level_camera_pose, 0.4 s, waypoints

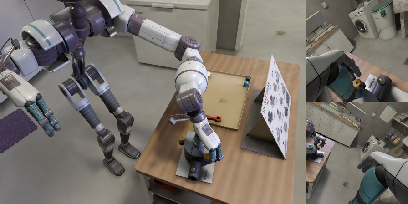R -408 502 490, 0 100 0, 77 0 -64, 119, tips 21 -14 152, 30 130 154, 6 130 155. L 121 873 557, 0 100 0, -63 0 77, 30, tips 22 -33 153, 34 -83 155, 9 -83 154. Base. Camera 1795, -8 69 72, 99 12 0
R398625373500600500577500436119t500500500i500500500m500500500 L530718389500600500437500577030t500500500i500500500m500500500 B500500500

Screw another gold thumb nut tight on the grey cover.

L530718389500600500437500577018t500494500i500509500m500507500
